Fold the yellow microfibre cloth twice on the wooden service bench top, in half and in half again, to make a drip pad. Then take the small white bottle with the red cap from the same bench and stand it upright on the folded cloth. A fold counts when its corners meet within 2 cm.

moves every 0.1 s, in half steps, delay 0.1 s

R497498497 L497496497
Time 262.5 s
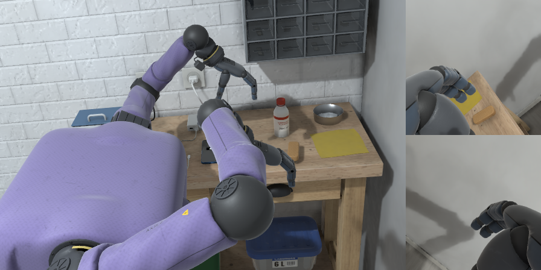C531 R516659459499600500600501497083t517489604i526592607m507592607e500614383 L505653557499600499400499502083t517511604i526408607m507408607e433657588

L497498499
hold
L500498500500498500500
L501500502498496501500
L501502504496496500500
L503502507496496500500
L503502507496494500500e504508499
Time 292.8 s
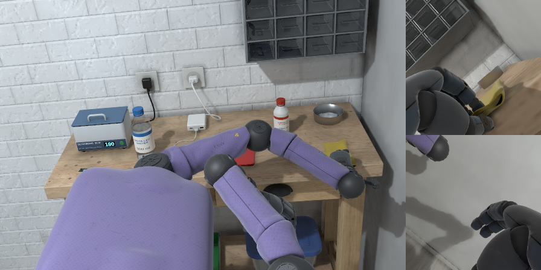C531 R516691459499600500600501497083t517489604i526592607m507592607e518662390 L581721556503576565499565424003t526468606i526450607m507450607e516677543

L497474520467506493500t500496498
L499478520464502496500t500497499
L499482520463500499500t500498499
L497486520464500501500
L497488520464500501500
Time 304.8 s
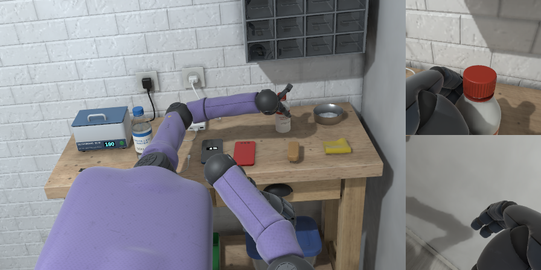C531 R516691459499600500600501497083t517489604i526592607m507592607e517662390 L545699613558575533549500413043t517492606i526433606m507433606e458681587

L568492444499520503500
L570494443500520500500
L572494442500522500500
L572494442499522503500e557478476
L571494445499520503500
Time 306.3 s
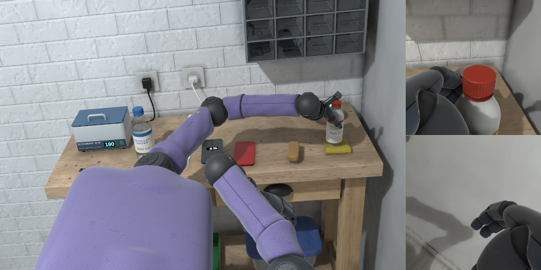C531 R516691459499600500600501497083t517489604i526592607m507592607e517662390 L583697585563577510516500401043t517492605i526433606m507433606e486673576

L496520501
L496518500501500497500
L497514499
L499510498
hold
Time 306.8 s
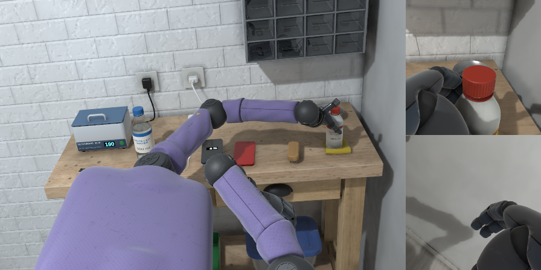C531 R516691459499600500600501497083t517489604i526592607m507592607e517662390 L583703586564576510516500401043t517492605i526433606m507433606e485676577

L497498497
hold
hold
hold
Lt499486499i500510498m500505499
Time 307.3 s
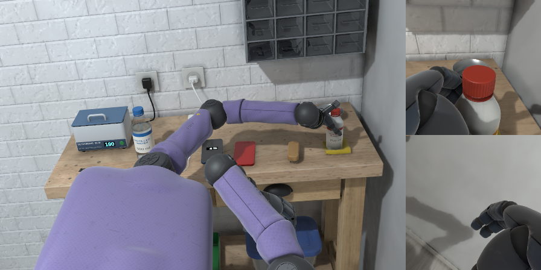C531 R516691459499600500600501497083t517489604i526592607m507592607e517662390 L583704586564576510516500401043t517492605i526433606m507433606e485676577

Lt500495500i500503500m500502500
Lt500501500i500499500m500499500
Lt500503500i500497500m500497500
Lt500504500i500495500m500495500
Lt500513500i500486500m500484500
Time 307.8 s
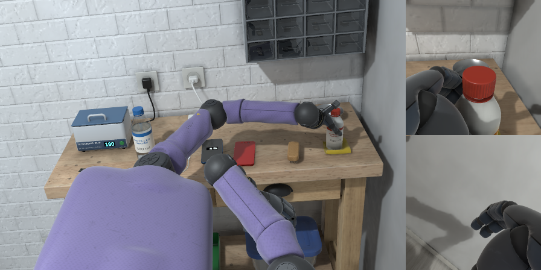C531 R516691459499600500600501497083t517489604i526592607m507592607e517662390 L583704586564576510516500401048t517494605i526431607m507431607e485676577

Lt500510500m500486500
Lt500504500m500491500
hold
hold
hold
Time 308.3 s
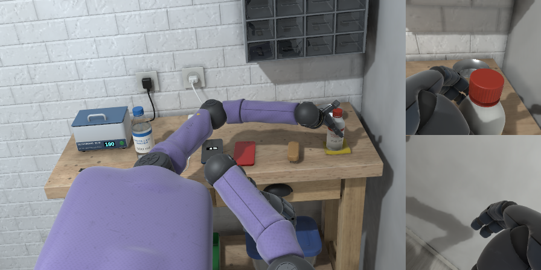C531 R516691459499600500600501497083t517489604i526592607m507592607e517662390 L583704586564576510516500401071t517503606i526417607m507417607e485676577

hold
hold
hold
hold
hold
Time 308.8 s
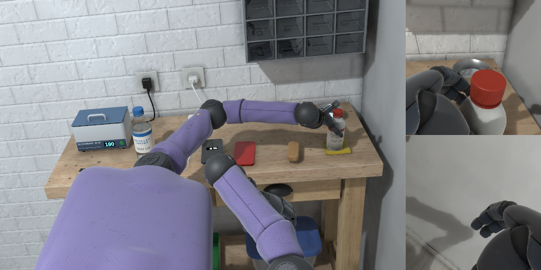C531 R516691459499600500600501497083t517489604i526592607m507592607e517662390 L583704586564576510516500401070t517503606i526417607m507417607e485676577

Lt500508498i500491500m500491500
hold
hold
hold
hold
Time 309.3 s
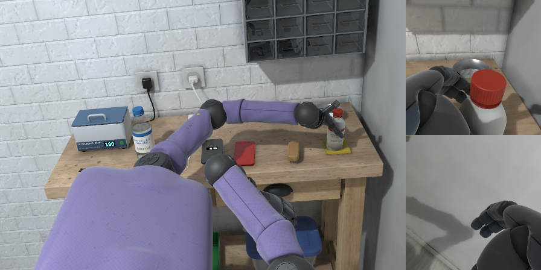C531 R516691459499600500600501497083t517489604i526592607m507592607e517662390 L583704586564576510516500401083t517510604i526409607m507409607e485676577

hold
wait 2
L490494495
L476488492
L462484491
L458482490
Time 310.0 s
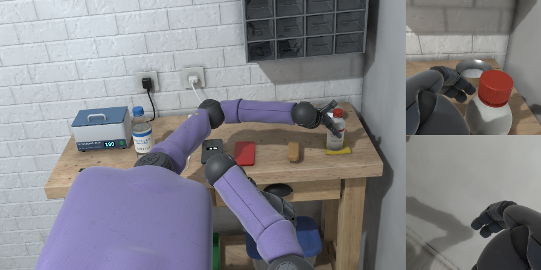C531 R516691459499600500600501497083t517489604i526592607m507592607e517662390 L580703585564576510516500401083t517511604i526408607m507408607e483676578

L455480489
L450474487
L444468487
L438462489
L443462490
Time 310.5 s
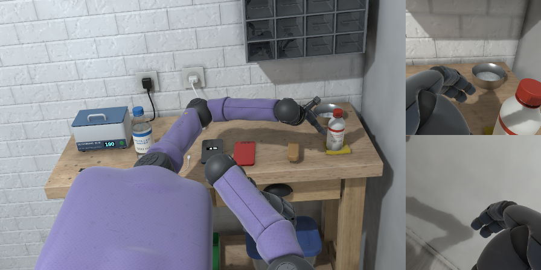C531 R516691459499600500600501497083t517489604i526592607m507592607e517662390 L567697582565576510516500401083t517511604i526408607m507408607e474677582

L456468491
L472480494
L486490497
hold
hold
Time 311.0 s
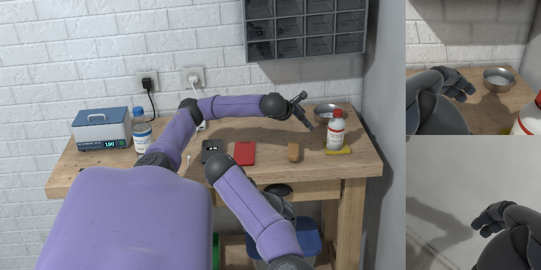C531 R516691459499600500600501497083t517489604i526592607m507592607e517662390 L558692581564576510516500401083t517511604i526408607m507408607e468677585

hold
hold
hold
L499496498
hold
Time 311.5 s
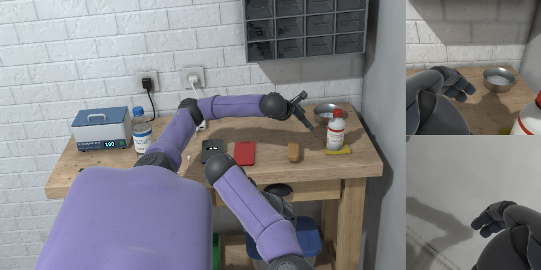C531 R516691459499600500600501497083t517489604i526592607m507592607e517662390 L558692581564576510516500401083t517511604i526408607m507408607e467677585

hold
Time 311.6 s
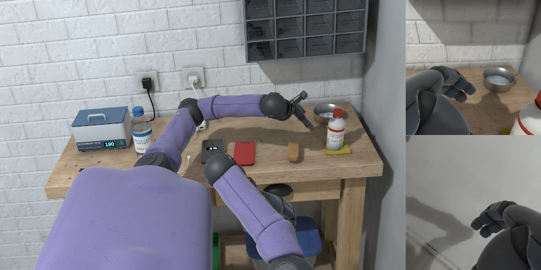C531 R516691459499600500600501497083t517489604i526592607m507592607e517662390 L559692581564576510516500401083t517511604i526408607m507408607e468677585

hold
hold
hold
hold
hold
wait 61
done
